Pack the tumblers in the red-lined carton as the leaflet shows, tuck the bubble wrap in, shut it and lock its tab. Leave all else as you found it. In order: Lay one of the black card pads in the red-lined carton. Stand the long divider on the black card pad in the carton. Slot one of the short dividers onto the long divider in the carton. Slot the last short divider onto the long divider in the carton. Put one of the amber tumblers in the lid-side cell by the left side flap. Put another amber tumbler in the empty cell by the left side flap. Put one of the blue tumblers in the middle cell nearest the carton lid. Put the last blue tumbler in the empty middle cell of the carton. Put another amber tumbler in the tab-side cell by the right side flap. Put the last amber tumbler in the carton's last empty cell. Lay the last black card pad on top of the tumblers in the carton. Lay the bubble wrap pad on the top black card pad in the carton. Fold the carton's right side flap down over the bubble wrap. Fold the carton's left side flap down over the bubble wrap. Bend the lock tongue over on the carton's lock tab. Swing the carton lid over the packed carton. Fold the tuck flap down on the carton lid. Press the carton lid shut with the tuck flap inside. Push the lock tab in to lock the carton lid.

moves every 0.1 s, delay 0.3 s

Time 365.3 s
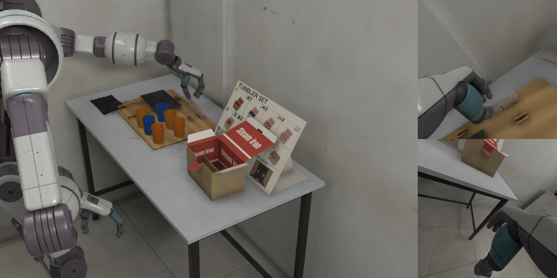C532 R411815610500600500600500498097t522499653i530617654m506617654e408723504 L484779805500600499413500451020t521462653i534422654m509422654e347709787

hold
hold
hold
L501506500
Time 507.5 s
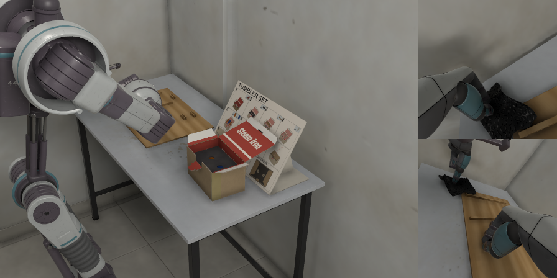C532 R423798777500600500512500599000t521549652i530564654m506563654e459726644 L369794831500600500553500415000t520458654i525436655m509444578e296694746

hold
hold
Ri497480490
R501502500t504526488i496482491
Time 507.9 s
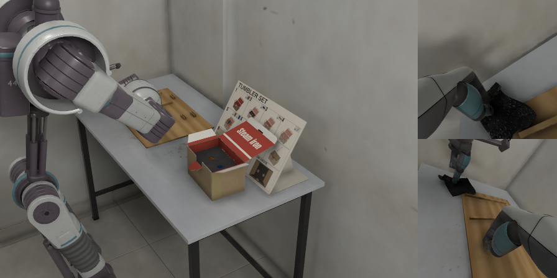C532 R423798777500600500512500599000t520553651i529563654m506561653e459726644 L369794831500600500553500415000t520458654i525436655m509444578e296694746

R501505500t503519492i497486494m500496498
R500507500t502512495i498491496m500498499
R500509499t501505497i499496498m500501500
R500511499t501501499i498499500m500502501
R501512499t503514495i498491496m500497499
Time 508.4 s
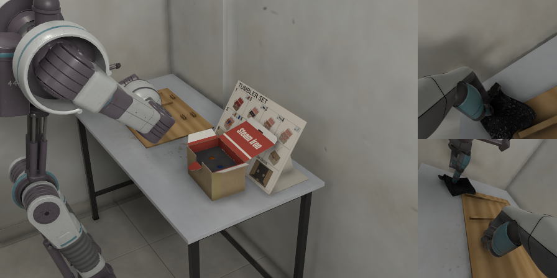C532 R423798777500600500512500599000t520553651i532562654m506561653e459726644 L369794831500600500553500415000t520458654i525436655m509444578e296694746

R501512499t505526489i498483492m501493496
Rt505529487i498482491m501492496
R503513499
hold
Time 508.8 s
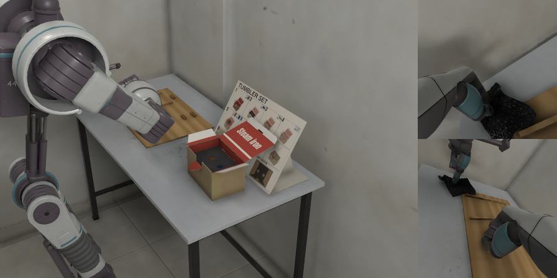C532 R422798777499600501512499599000t519551651i531561654m506562653e458726644 L368794831500600500553500415000t520458654i525436655m509444578e296694746

Rt507529488i500481491
hold
hold
hold
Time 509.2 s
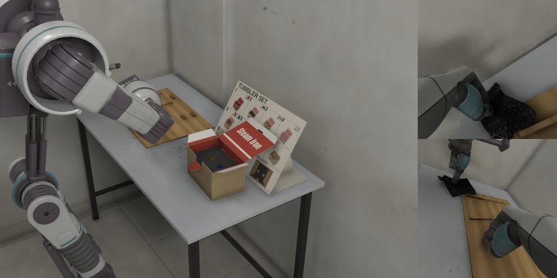C532 R422798777499600501512499599000t518553651i529561653m506561653e458726644 L369794830500600500553500415000t520458654i525436655m509444578e296694746

hold
R503512499
R507512497
R512511496
R516511494t506527487
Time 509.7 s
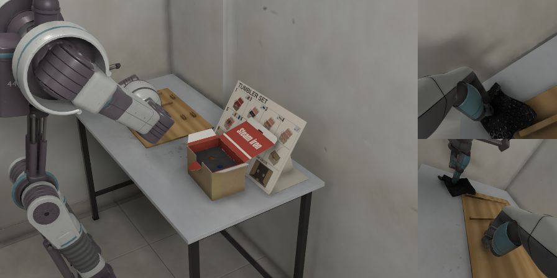C532 R423798777499600501512499599000t519554651i530562654m506562653e458726644 L368794830500600500553500415000t520458654i525436655m509444578e296694746

R519511493
R518511493
R517511494
hold
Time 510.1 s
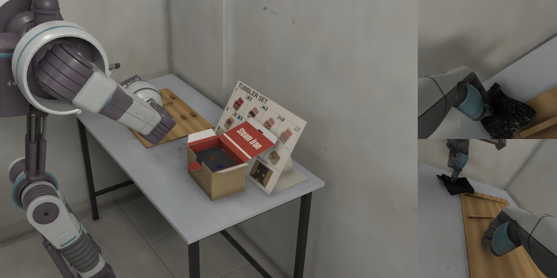C532 R425798776499600501511499599000t519554651i531562654m506562653e460726643 L368794831500600500554500416000t520458654i525436655m509444578e296694746

hold
hold
L501492500
L502482500
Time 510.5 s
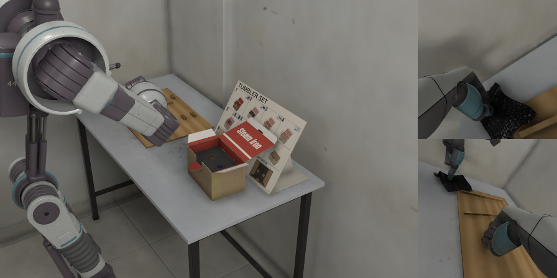C532 R429798775499600501512499599000t519554651i531562654m506562653e463727640 L368794831500600500553500415000t520458654i525436655m509444578e296694746

L502471500
L501468498
L502464499e492471507
L502465499
L502470500
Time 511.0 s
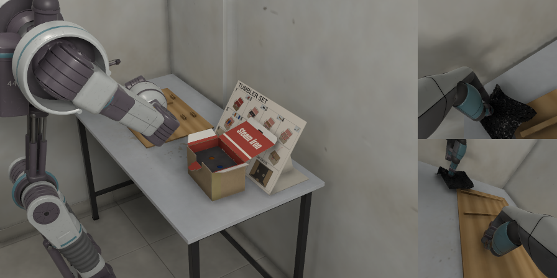C532 R429798775499600501512499599000t519554651i531562654m506562653e463727640 L369788830500600500553500415000t520458654i525436655m509444578e294689747

L501479499
L501488500
hold
hold
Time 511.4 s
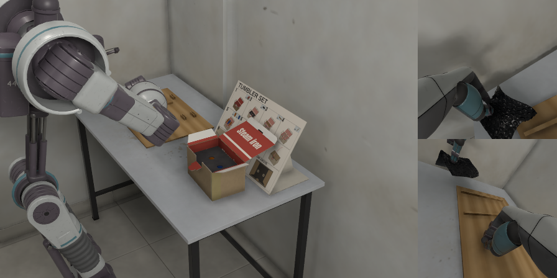C532 R429798775499600501512499599000t519554651i531562654m506562653e463727640 L370774829500600500553500415000t520458654i525436655m509444578e291680749

hold
hold
hold
L501502502
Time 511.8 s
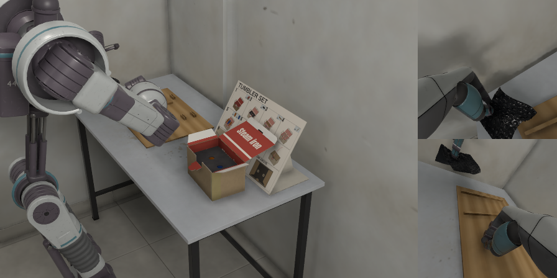C532 R429798775499600501512499599000t519554651i531562654m506562653e463727640 L370770829500600500553500415000t520458654i525436655m509444578e290679749

L501503503
hold
hold
hold
R504502497
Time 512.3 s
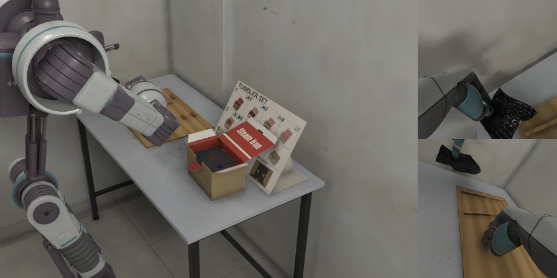C532 R429798775499600501512499599000t519554651i531562654m506562653e463727640 L370771829500600500553500415000t520458654i525436655m509444578e291679749

R504492494499502499500e509498497 L502501500
R503481482499507499500e522494491 L508499495500504500500
R499473468499513499500e526499482 L515496488500508500500
R499475454499517499500e521510471 L523494480500514500500
R497480447499519500500e511519466 L530493475500517500500
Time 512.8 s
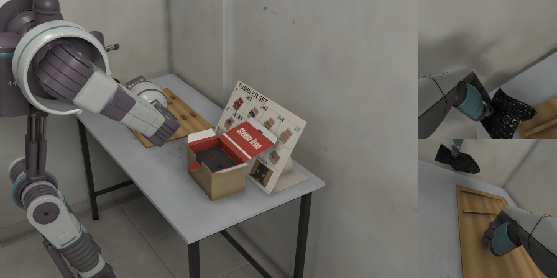C532 R430797774500600500513500599000t519554651i531562654m506562653e464727640 L370771830500600500553500415000t520458654i525436655m509444578e291679749

R498481447499521500500e507520466 L534492473500519500500
R498482447499521500500e502519469 L535493473500520500500e502489505
R498484447498521500500t506524489i498483492m500493496e499519471 L535495474500520500500e503489506
R499482447498521499500t504517492i499488494m500495497e497517473 L536493474499519499500e505489507
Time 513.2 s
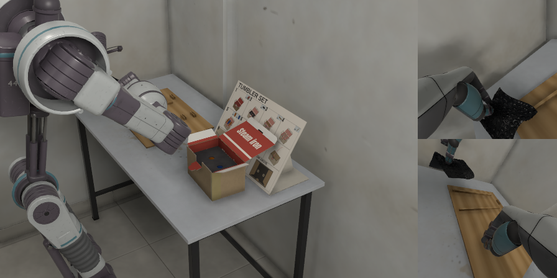C532 R430787758501600501533499594000t519554651i531562654m506562653e473730629 L379769823500600500539500408000t521458654i525436655m509444578e290677749

R498482447498521499500t503510496i500492497m500498499e494516476 L535494473499519499500e506489508
R498483447498521499500t502502498i500497499m500501500e490519476 L535493473499520500500e507487509
R499483447498521499500t501495500i499502500m500502501e483522474 L535493473500520500500e510485511
R498483448498520500500i499502500m500502501e482521476 L534493474499519499500e512483512
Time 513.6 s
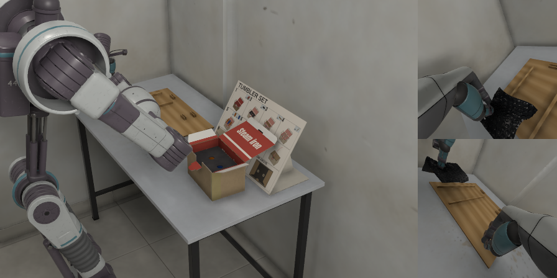C532 R429780740500600501556499583000t519554651i530562654m505562653e474737616 L391766813499600501515501401000t521458654i525436655m509444578e292672752

R499486455498517499500e486514481 L530494478499516499500
R499490463498514499500e490509486 L524496482499513499500
R500492468498512499500t502511496i500493497m501496498e482514484 L521496485500512499500
R499494470498510500500t503523491i499484493m501492496e459527474 L518498486499511500500e506497504
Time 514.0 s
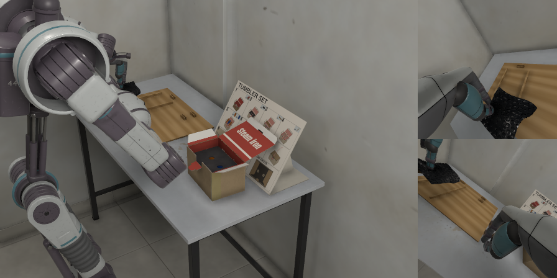C532 R429772716500600501579499561000t519550651i531564654m505564654e469745605 L407763801499600501485500401000t522458654i525436655m509444578e296666756

R499496472498509500500t504527489i498482492m501491495e438534466 L516498487499509500500e503508500
R500498472499508499500t503517493i497489495m501495497e435530465 L516496487499509499500e499518496
R501499473499508498500t502507497i496498499m500497498e444521468 L516496487500509499500e498520495
R501501471499508499500t500497501i496504502m500499500e452516470 L516498487500509500500
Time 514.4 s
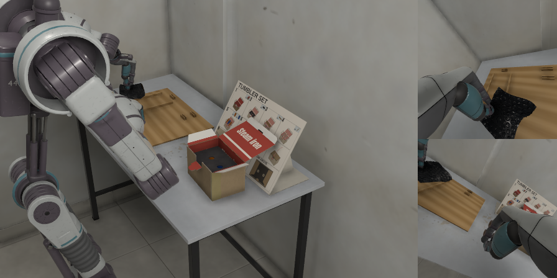C532 R429768702500600500588499547000t520553650i533562653m506562653e461752597 L415761794499600500468500405000t522458654i525436655m509444578e301660760

R504503463499510499500t500490503i499506503m500501501e457513463 L523495485500512500500
R506508450499511499500t500490503m500501501e461511450 L529496478499516500500
R507514443499510499500i501505502e456507437 L535493473500519499500
R507519441500508499500t500491502m499501501e457502431 L536492471500520499500
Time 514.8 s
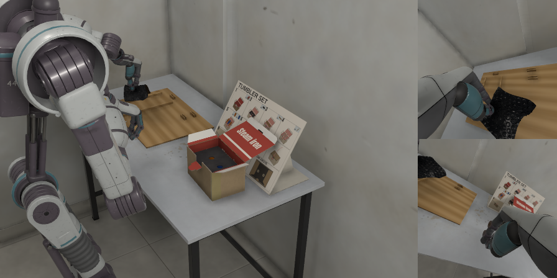C532 R428767692500600500592500538000t519559648i533559652m505564654e438762583 L421760789500600500458500409000t522458654i525436655m509444578e301667759

R508525443499506499500e471497430 L535491470500520499500
R510529445499504499500t501507498i499494498m500497499e473493429 L534493470499519500500
R512530448500503499500t504521493i498486494m501493496e463487429 L535492468500519500500
R510532447500503499500t505529488i497480490m502490494e467482430 L535493466499520500500
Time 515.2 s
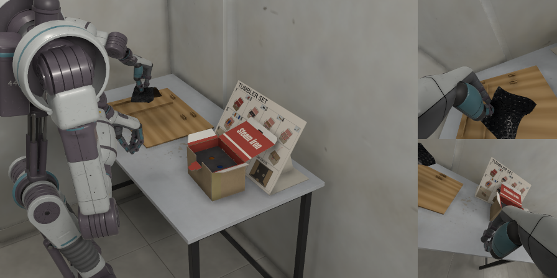C532 R431771670500600500597500524000t518550650i533565655m505565655e421764561 L435757779500600500436500423000t523458654i525436655m509444578e304677758

R510530446500503499500t504520491i498486493m502493496e488479434 L534490463500520499500
R510530446499503499500t504511495i501491496m501496498e505476437 L533489462500520499500
R510531447t503504498i503495498m501498499e510474439 L533491458499519500500
R511530448500503499500t500495501i498504502m499500500e512471442 L533489457499519500500
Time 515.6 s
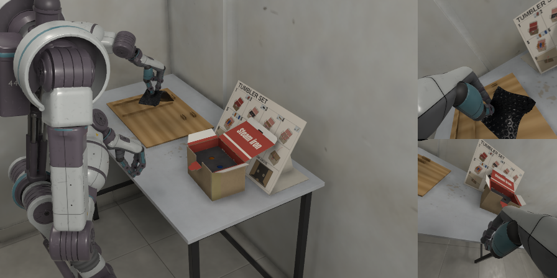C532 R435782649500600499598500519000t518556649i530561654m504563654e408760533 L448754766499600500418499443000t523458654i525436655m509444578e312688759

R510531447500503500500t500491503i499506503m500501501e512469445 L532491454499520500500
R511529448500503500500e513467449 L531488453499520499500
R510529447500503500500e514466453 L531488452499519499500
R510530447t501508497i499494497m501497498 L531489452499519500500
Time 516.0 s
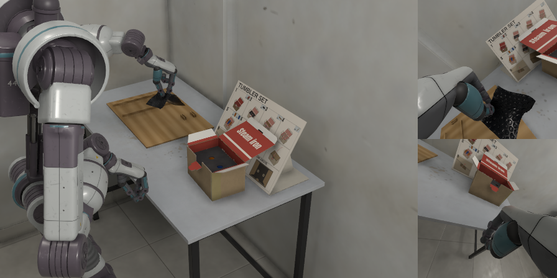C532 R439794628501600499599499516000t518556648i533561654m505564654e411750508 L461750750499600500406499467000t524458654i525436655m509444578e323697759

R509530449500502500500t503521492i498485493m501493496 L531490452500519500500
R511526453500502500500t505529487i497481490m501490494 L532488452500520499500
R508521463500503500500t504520491i497488494m501493496e511476477 L531489452499520500500
R505515474t504511495i501492496m501495498 L531489452499519500500
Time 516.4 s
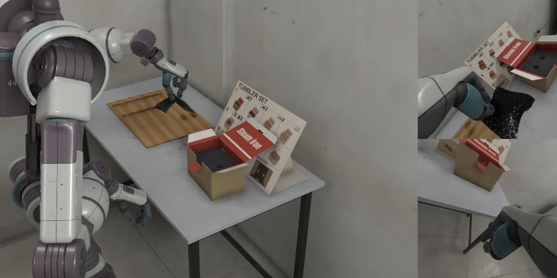C532 R442806606501600499599499512000t519550651i533563655m505564655e417736489 L473746730499600500400499493000t524458654i525436655m509444578e338707758

R502507487t505504498i505496498m501497499 L530489453499519500500
R500503494t501496501i500503501m500500501 L529492454499519500500
Rt500492503i499506503m500501501 L527493457499519500500
Rt500493502 L524495459500520500500
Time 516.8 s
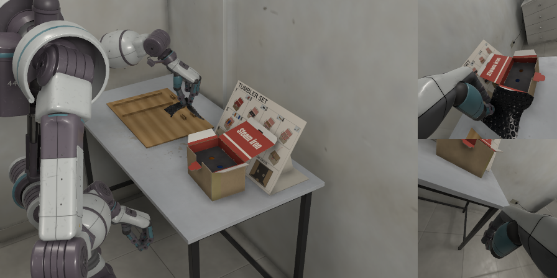C532 R446815591501600499600499509000t518557648i533560653m505564654e421726478 L486741711500600501402500521000t524458654i525436655m509444578e358713756

Ri500502501 L522498462500520500500
Rt502507498i499493497m500497498 L521499464499520500500
Rt504521493i498485493m501493496 L519501466499519500500
Rt505529488i497481490m501490494 L518502467499519500500
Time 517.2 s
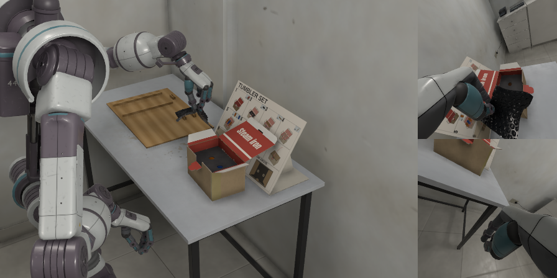C532 R446816590502600499600499509000t519550650i533566656m505565655e421725477 L497738693499600501411499546000t525458654i525436655m509444578e377717752

Rt504520491i497487493m501493496 L517503467499519500500
Rt504511495i501490496m501496498 L518502468499519499500
Rt505504498i505494498m502498499 L515503473500517499500
Rt501496501i500501501m501501500 L511502479500513500500
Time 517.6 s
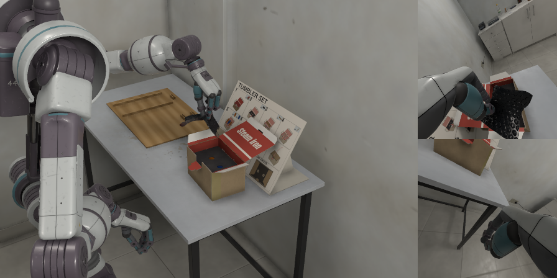C532 R446816590502600499600499509000t519555649i533561654m505563654e421725478 L504738681499600501425499566000t525458654i525436655m509444578e393718747

Rt500492502i499504502m500502501 L506501488500508500500
hold
L500500499
Rt502507498i499494498m500497499
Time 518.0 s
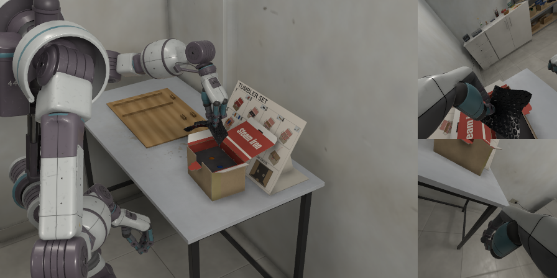C532 R446816590501600499600499509000t519555649i533562654m505564654e421725478 L511740668500600501445499583000t525458654i525435655m509444578e405718742

Rt503521492i498485493m501493496
R501500500t505529488i498480490m502490495
Rt504521491i498486493m501493496
Rt504512495i502490496m501496498
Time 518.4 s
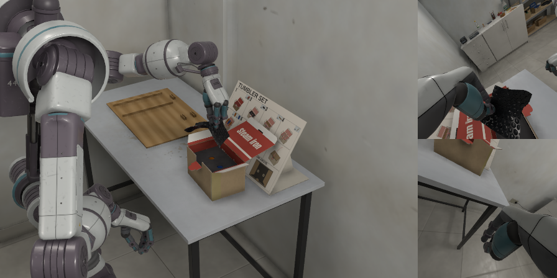C532 R446816590501600499600499509000t519550650i532564655m505564655e421725478 L511740667500600500447500585000t525458654i525435655m509444578e406718741

Rt504505498i505494498m500498499
Rt501496501i499501501m500501501
Rt500492502i499504502m500502501
hold
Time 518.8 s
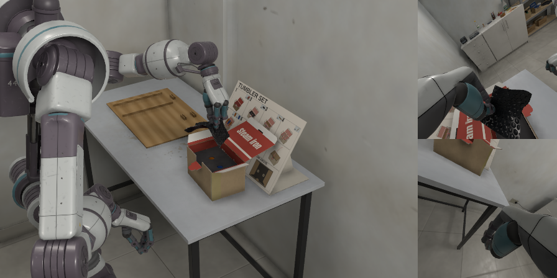C532 R446816590501600499600499509000t519556649i533562654m505563654e421725478 L511740667500600500447500585000t525458654i525435655m509444578e406718741

Ri500501500m500501500
Rt501508498i499493497m500497498 L500499500
Rt503521492i498485493m501492496 L500499499
Rt505529488i498481491m501490495
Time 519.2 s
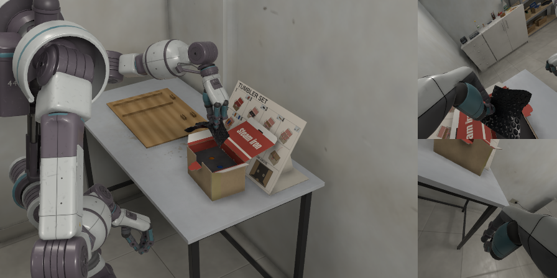C532 R446816590501600499600499509000t519550650i532565656m505565655e421725478 L511740667500600500447500585000t525458654i525435655m509444578e406718741

Rt504521491i498486493m501493496
Rt504512495i502491496m501496498
Rt504505497i505495498m501499499
Rt501497501i499502501m501501501 L500501500500502500500
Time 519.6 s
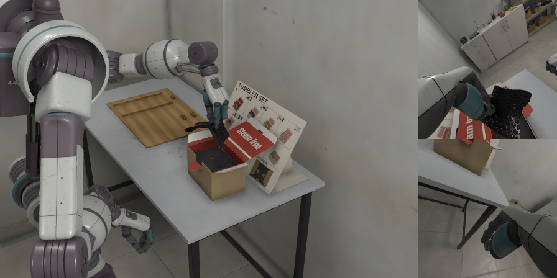C532 R446816590501600499600499509000t518554649i529562654m505562653e421725478 L511739666500600500447500585000t525458654i525435655m509444578e407718741

Rt500492502i499504502m500502501 L501505500500508500500
L502508500500513500500
Rt500495501 L502511500500517501500
Rt502508498i499494498m501497499 L502512500500519501500
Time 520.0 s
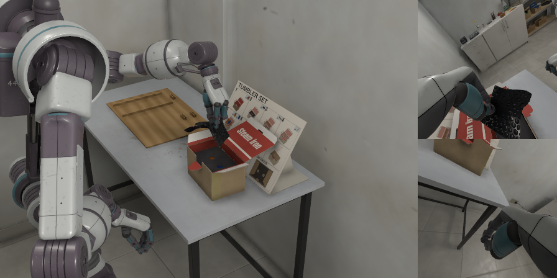C532 R446816590501600499600499509000t519554649i533562654m505563654e421725478 L511739666500600500448500585000t525458654i525435655m509444578e407718741

Rt503521492i498485493m501493496 L503513501500521500500
Rt505529488i498480490m501490495 L503513500500521500500
Rt504521491i498486493m501493496 L503513500500520500500
Rt504512495i502490496m501496498 L502513500500520501500
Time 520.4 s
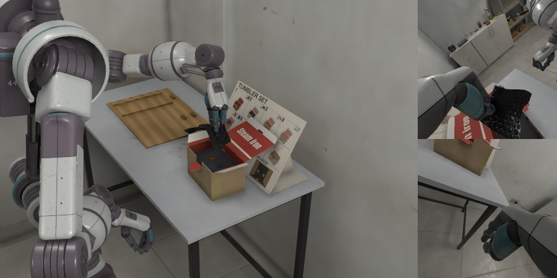C532 R446816590501600499600499509000t519548650i532565655m505565655e421725478 L512743666500600500464500593000t526458654i525435655m509444578e411717739

Rt504505498i505494498m501498499 L502512500500520500500
Rt501497501i499501501m500501501 L502512500500519500500
Rt500493502i499504502m500502501 L502511500500517500500
L502508500500513501500
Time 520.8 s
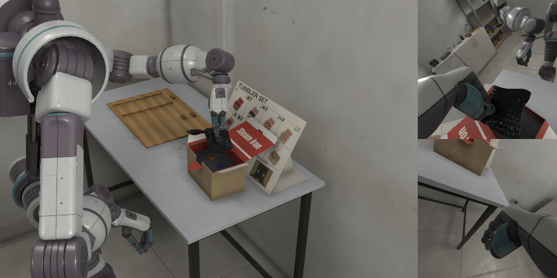C532 R446816590501600499600499509000t519556649i533561654m505563654e421725478 L513749666500600500495500600000t526458654i525435655m509444578e417716736

L501504500
Rt501507497i499494497m500497498
Rt503521492i498485493m501492496 L500500500501500500500
Rt505528488i498481490m501490495
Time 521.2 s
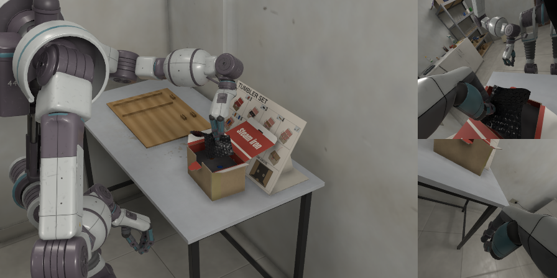C532 R446816590501600499600499509000t519550650i532565656m505565655e421725478 L514753667500600499519501598000t527457654i525435655m509444578e422714733

Rt504521492i498487494m501493497
Rt504512495i502491496m501496498
Rt504505498i505494498m501498499
Rt501496500i499501500m500501500
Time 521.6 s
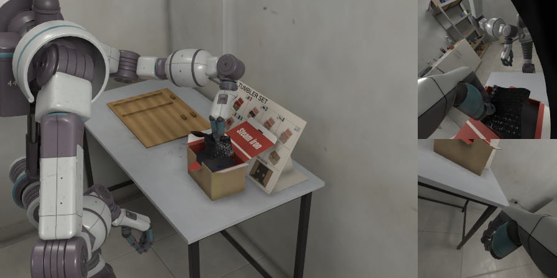C532 R446816590501600499600499509000t518555649i529562654m505562653e421725478 L514753666500600500521500598000t527457654i525435655m509444578e423714733

Rt500492502i499504502m499502501
L502504497
L505510494
Rt501508498i499494498m501497499 L508515490
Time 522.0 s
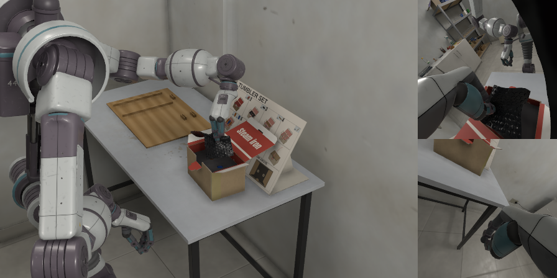C532 R446816590501600499600499509000t519554649i533562654m505564654e421725478 L514753666500600500521500598000t527457654i525435655m509444578e423714733

Rt503521492i498485493m501492496 L509517488
R500500500t505529488i497480490m502490495 L508518490
Rt504521491i498486493m501493496 L505520494
Rt503512495i500491496m501496498 L501520502
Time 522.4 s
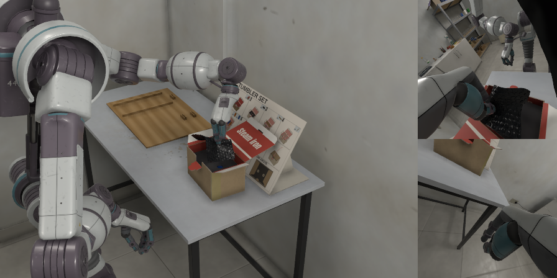C532 R446816590501600499600499509000t519548651i532565656m504565655e421725478 L515756665499600500521500598000t527457654i525435655m509444578e425715730

Rt503504498i502495498m500498499 L497519507
Rt500496501i497502501m500501500 L495517511
Rt500492502i499504502m500502501 L495516510
L496516509
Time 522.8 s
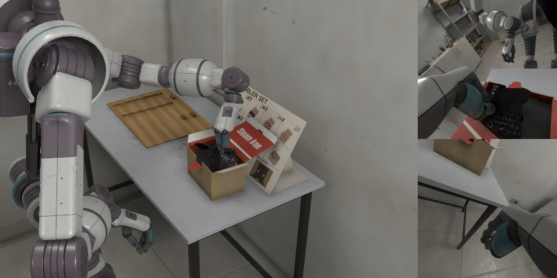C532 R446816590501600499600499509000t519557649i534560653m505563654e421725478 L518764662499600500521500598000t527457654i525435655m509444578e426718727

L496516507
Rt501507498i499494497m500497498 L497516505
Rt503521492i498486493m501493496 L498514504
Rt505528487i498481490m501490494 L499509503
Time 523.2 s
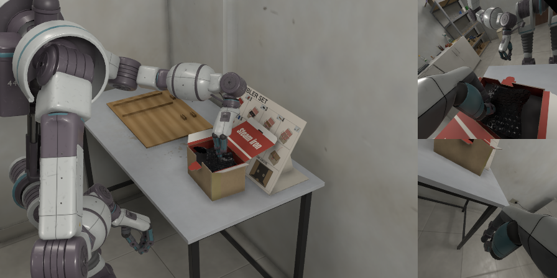C532 R446816590501600499600499509000t519550650i532565655m505565655e421725478 L516771666500600500521500598000t527457654i525435655m509444578e423720728

Rt504521491i498487493m501493496
Rt504512495i502490496m501496498
Rt504505498i505495499m501498500
Rt501497501i500501501m500501501
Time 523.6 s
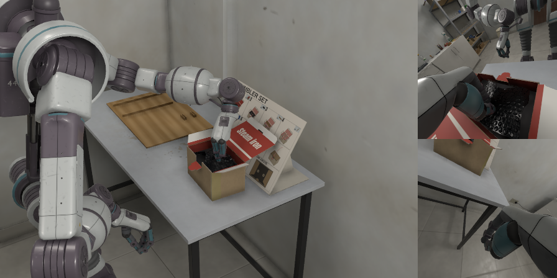C532 R446816590501600499600499509000t518555649i529562653m505563653e421725477 L515777668499600500521500598000t527457654i525435655m509444578e421721727

Rt500492502i500504502m500502501
hold
Rt500495501i500502501m500501500 Lt497481494i503518493m500501501
Rt502508497i499494497m500497498 Lt496494497i501503498m500502505
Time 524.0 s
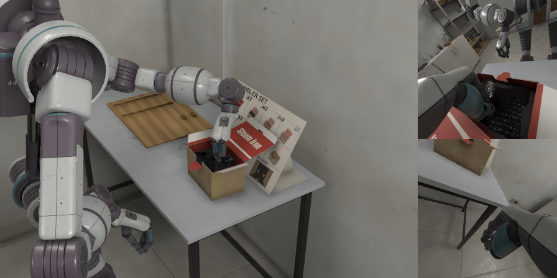C532 R446816590501600499600499509000t519555649i532562654m505564654e421725477 L515777668500600500521500598000t527457654i525436655m509444578e421721728

Rt504521492i498485493m501492496 Lt495511499i498482500m500502510
Rt505529488i497480490m501490495 Lt495520499i497473500m500498510
Rt500488504i499505502m500503502 Lt497521500i497472499m500499508
Rt501488504 Lt499512500i497479498m500501504
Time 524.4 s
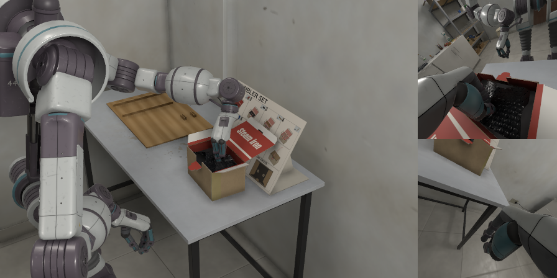C532 R446816590501600499600499509000t519550650i532564655m505564654e421725478 L515777668500600500521500598000t526457654i525435655m509445580e421721728

Rt502492503i505504502 Lt500504500i499492499m500501503
Rt501498501i501501500 Li500500501
Li500504501
Lt500495500i500501500
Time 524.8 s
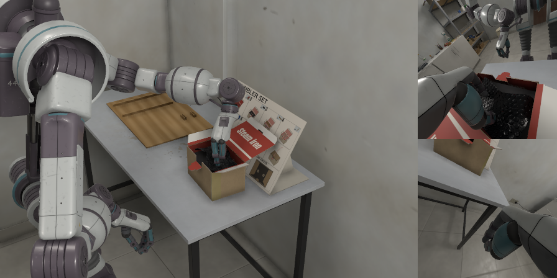C532 R446816590501600499600499509000t519548651i530565655m505564655e421725478 L515777668500600500521500598031t521477653i522405654m509445591e421721728

Rt501501501i499499500 Lt501490499i501505499m500500498
Rm501499500 Lt501486498i502509499m500501496
Rt501502501 Lt500489498i501509499
Rt501503500 Lt500495500i500504500m500500496
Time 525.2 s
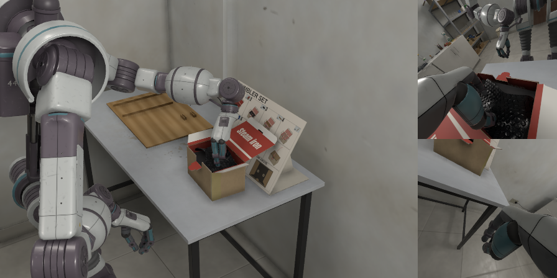C532 R446816590501600499600499509000t520546652i531566655m505565655e421725478 L515777668500600500521500598031t521477653i521405654m509445593e421721728

Rt501504500 Lt499512502i498494501m500500504
Rt502509497i499493497m500497498 Li499493501m500500503
Rt503520492i499485493m500493496
Rt504529487i499479490m501490494 Lt500505500m500499502
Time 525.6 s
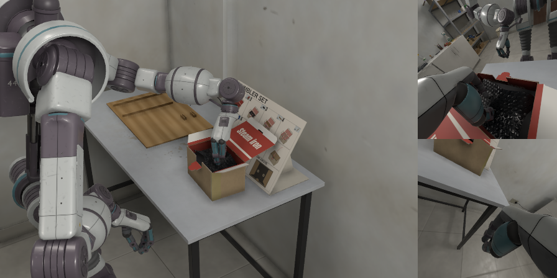C532 R446816590501600499600499509000t520547653i530565655m506565655e421725477 L515777668500600500521500598013t522464651i523414653m509446589e421721728

Rt503520491i499485493m501494497 Lt500503500
Rt502512495i501490496m500498499 Lm500500501
Rt502504497i502495498m499500500 Lt501502500
Rt500497500i501500500m499503501
